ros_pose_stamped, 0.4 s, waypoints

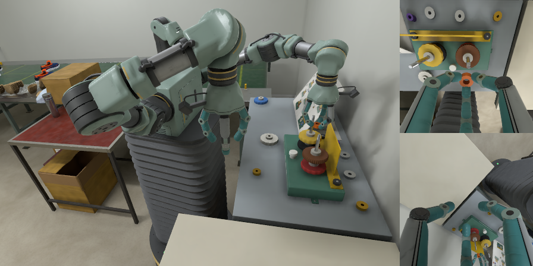R 379 -359 403, 0 0 -100, -34 94 0, 52, tips 0 -34 146, 30 17 146, -29 17 146. L 590 18 262, -1 0 -100, 65 -76 0, 21, tips 0 19 146, 16 -9 146, -15 -9 146. Base. Camera 541 -806 736, -38 75 -54, 91 39 -10
right_pose: {position: {x: 0.3794, y: -0.3588, z: 0.4033}, orientation: {x: 0.174, y: -0.985, z: 0.000, w: 0.001}}
right_gripper: {position: 0.0515}
right_thumb: {thumb_x: 0.0000, thumb_y: -0.0338, thumb_z: 0.1464}
right_index: {index_x: 0.0296, index_y: 0.0168, index_z: 0.1463}
right_middle: {middle_x: -0.0290, middle_y: 0.0166, middle_z: 0.1463}
left_pose: {position: {x: 0.5904, y: 0.0185, z: 0.2620}, orientation: {x: -0.939, y: -0.344, z: 0.004, w: 0.001}}
left_gripper: {position: 0.0209}
left_thumb: {thumb_x: 0.0000, thumb_y: 0.0191, thumb_z: 0.1455}
left_index: {index_x: 0.0160, index_y: -0.0092, index_z: 0.1464}
left_middle: {middle_x: -0.0154, middle_y: -0.0090, middle_z: 0.1460}
base: {forward: 0.0000, left: 0.0000, turn_left: 0.000}

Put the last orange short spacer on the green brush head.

right_pose: {position: {x: 0.3797, y: -0.3582, z: 0.4034}, orientation: {x: 0.174, y: -0.985, z: 0.000, w: 0.001}}
right_gripper: {position: 0.0514}
right_thumb: {thumb_x: 0.0000, thumb_y: -0.0332, thumb_z: 0.1467}
right_index: {index_x: 0.0293, index_y: 0.0164, index_z: 0.1463}
right_middle: {middle_x: -0.0293, middle_y: 0.0166, middle_z: 0.1463}
left_pose: {position: {x: 0.6041, y: 0.0141, z: 0.2549}, orientation: {x: -0.939, y: -0.345, z: -0.002, w: 0.001}}
left_gripper: {position: 0.0064}
left_thumb: {thumb_x: 0.0000, thumb_y: 0.0126, thumb_z: 0.1427}
left_index: {index_x: 0.0048, index_y: -0.0033, index_z: 0.1406}
left_middle: {middle_x: -0.0047, middle_y: -0.0045, middle_z: 0.1410}
